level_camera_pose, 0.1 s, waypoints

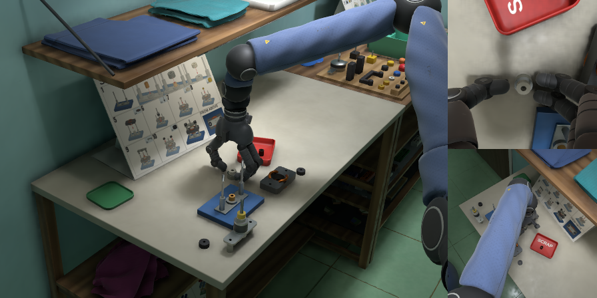R 51 891 1392, -1 100 0, 82 0 -58, 38, tips 0 -31 159, 15 29 160, -15 29 160. Base. Camera 904, 2 50 86, 100 -3 0
R513723598499600500582500442038t500500500i500500500m500500500 B500500500

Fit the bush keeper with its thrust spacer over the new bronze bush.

R513725598499600500582500442037i500500501m500501501
